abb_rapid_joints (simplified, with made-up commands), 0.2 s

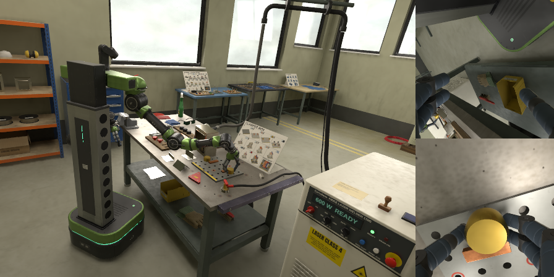R joints 81 47 62 25 -77 142, 230 -898 800, 0 0 -100, -75 66 0, 43, tips 0 -29 144, 12 31 146, -12 31 146. L joints 0 -26 142 17 -103 -130, 251 96 743, -31 -66 -69, 68 35 -64, 89, tips 0 54 145, 12 -53 147, -12 -53 147. Torso joints 438. Base. Camera -1273 -1316 1617, 86 35 -36, 41 -91 10
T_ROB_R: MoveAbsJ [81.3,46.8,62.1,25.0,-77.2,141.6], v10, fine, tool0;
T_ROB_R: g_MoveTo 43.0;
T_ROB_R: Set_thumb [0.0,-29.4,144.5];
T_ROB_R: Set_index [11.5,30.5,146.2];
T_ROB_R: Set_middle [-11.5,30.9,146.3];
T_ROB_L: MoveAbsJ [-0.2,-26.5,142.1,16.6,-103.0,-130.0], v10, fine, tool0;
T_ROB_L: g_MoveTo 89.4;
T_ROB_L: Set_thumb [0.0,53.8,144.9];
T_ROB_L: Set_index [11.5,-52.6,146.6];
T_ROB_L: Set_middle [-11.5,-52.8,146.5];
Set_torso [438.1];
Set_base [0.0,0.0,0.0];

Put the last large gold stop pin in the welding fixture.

T_ROB_R: MoveAbsJ [81.8,45.1,64.1,25.5,-78.0,140.9], v50, fine, tool0;
T_ROB_R: g_MoveTo 28.4;
T_ROB_R: Set_thumb [0.0,2.8,131.1];
T_ROB_R: Set_index [11.5,4.1,137.8];
T_ROB_R: Set_middle [-11.5,3.5,137.9];
T_ROB_L: MoveAbsJ [-0.1,-26.5,142.0,16.6,-102.9,-130.1], v10, fine, tool0;
T_ROB_L: g_MoveTo 89.3;
T_ROB_L: Set_thumb [0.0,53.7,145.0];
T_ROB_L: Set_index [11.5,-53.0,146.7];
T_ROB_L: Set_middle [-11.5,-53.1,146.6];
Set_base [-0.1,-0.1,0.0];
